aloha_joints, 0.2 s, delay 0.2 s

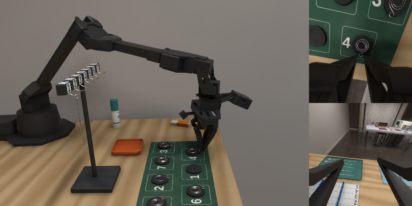R joints -43 -75 141 46 61 127, 250 -473 1112, 93 -1 -36, 4 -99 14, 66. L joints 20 46 58 1 79 24, 566 280 820, -4 0 -100, -7 100 0, 14. Camera 489 -405 1157, -5 95 -30, 100 4 -7
[0.352, 0.801, 1.007, 0.018, 1.371, 0.420, 0.21, -0.747, -1.304, 2.458, 0.796, 1.061, 2.216, 1.00]

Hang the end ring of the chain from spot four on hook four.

[0.351, 0.807, 1.003, 0.017, 1.375, 0.421, 0.21, -0.747, -1.304, 2.458, 0.795, 1.060, 2.216, 1.00]
